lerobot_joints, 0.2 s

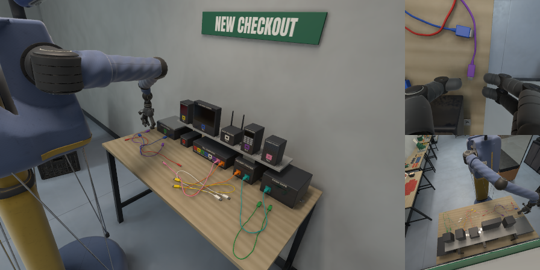R joints 86 -16 -119 59 -64 10 83, 771 304 38, 0 0 -100, 8 100 0, 40, tips 0 -32 159, 15 30 160, -15 30 160. Torso joints 829. Base. Camera -145 -1050 787, 68 58 -45, 67 -74 6
{"j1.pos": 85.9, "j2.pos": -15.7, "j3.pos": -119.2, "j4.pos": 58.8, "j5.pos": -63.5, "j6.pos": 10.5, "j7.pos": 82.9, "grip.pos": 26, "thumb_x.pos": 0.0, "thumb_y.pos": -32.0, "thumb_z.pos": 158.7, "index_x.pos": 15.2, "index_y.pos": 30.1, "index_z.pos": 160.0, "middle_x.pos": -15.2, "middle_y.pos": 30.2, "middle_z.pos": 160.3, "t1.pos": 828.5, "forward.pos": 0.0, "left.pos": 0.0, "turn_left.pos": 0.0}

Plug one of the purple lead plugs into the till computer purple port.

{"j1.pos": 85.4, "j2.pos": -14.9, "j3.pos": -118.4, "j4.pos": 61.5, "j5.pos": -63.5, "j6.pos": 8.0, "j7.pos": 85.9, "grip.pos": 16, "thumb_x.pos": 0.0, "thumb_y.pos": -22.0, "thumb_z.pos": 158.7, "index_x.pos": 15.2, "index_y.pos": 20.1, "index_z.pos": 160.0, "middle_x.pos": -15.2, "middle_y.pos": 25.2, "middle_z.pos": 160.2, "t1.pos": 828.5, "forward.pos": 0.0, "left.pos": 0.0, "turn_left.pos": 0.0}
